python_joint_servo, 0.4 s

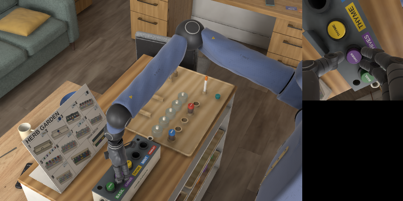R joints 107 -1 -111 90 -69 17 36, 716 202 126, -1 0 -100, -82 57 0, 34, tips 0 -30 176, 15 27 178, -15 27 177. Torso joints 666. Base. Camera 131 930 1407, 37 -63 -68, -86 -51 0
arm.servo_j([1.869, -0.013, -1.945, 1.578, -1.196, 0.296, 0.627])
arm.gripper.move(0.034)
arm.move_thumb(0.000, -0.030, 0.176)
arm.move_index(0.015, 0.027, 0.178)
arm.move_middle(-0.015, 0.027, 0.177)
torso.move(0.666)
base.move(0.000, 0.000, 0.000)

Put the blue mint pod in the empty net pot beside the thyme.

arm.servo_j([1.891, 0.005, -1.930, 1.600, -1.212, 0.308, 0.629])
arm.gripper.move(0.039)
arm.move_thumb(0.000, -0.031, 0.176)
arm.move_index(0.015, 0.030, 0.179)
arm.move_middle(-0.015, 0.030, 0.178)
